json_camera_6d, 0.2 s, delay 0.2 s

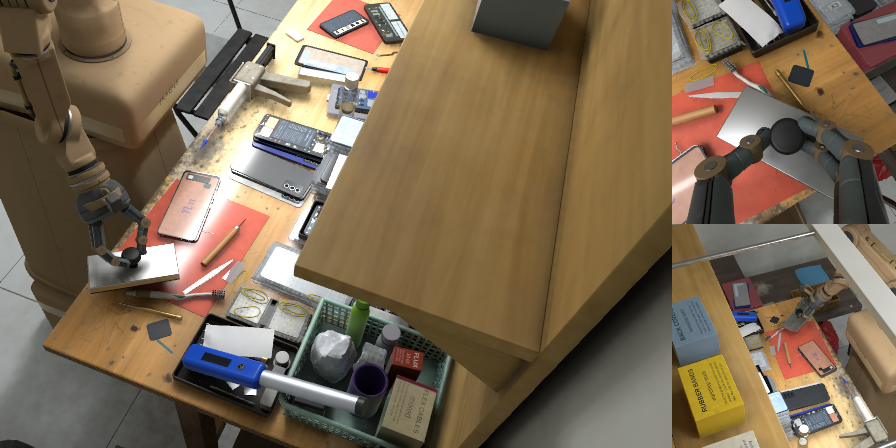R -329 48 963, 35 86 37, -71 50 -50, 19, tips 0 -16 121, 10 18 122, -10 17 123. Camera 904, 11 -61 -79
{"arm": {"position": [-0.329, 0.048, 0.963], "rotation": [0.615, 0.090, -0.783, -0.706, 0.505, -0.497], "gripper": 0.019, "thumb": [0.000, -0.016, 0.121], "index": [0.010, 0.018, 0.122], "middle": [-0.010, 0.017, 0.123]}}

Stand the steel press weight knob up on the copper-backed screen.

{"arm": {"position": [-0.313, 0.011, 0.989], "rotation": [0.754, -0.054, -0.655, -0.459, 0.670, -0.584], "gripper": 0.004, "thumb": [0.000, 0.010, 0.107], "index": [0.010, -0.005, 0.112], "middle": [-0.010, -0.006, 0.113]}}
